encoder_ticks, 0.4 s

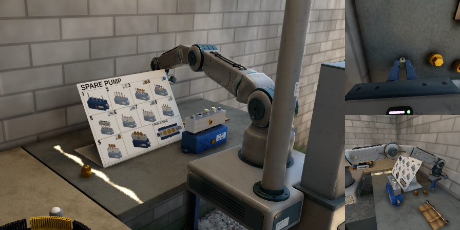R joints 10 73 2 38 -3 69 -112, 765 -120 35, 0 -1 -100, -97 -23 0, 15. Torso joints 578. Base. Camera -537 845 587, 74 -59 -33, -61 -79 4
2162,2881,2069,2483,2019,2828,778,15,578,0,0,2048

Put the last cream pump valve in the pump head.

2217,2717,2049,2750,2038,2722,718,7,577,0,0,2048
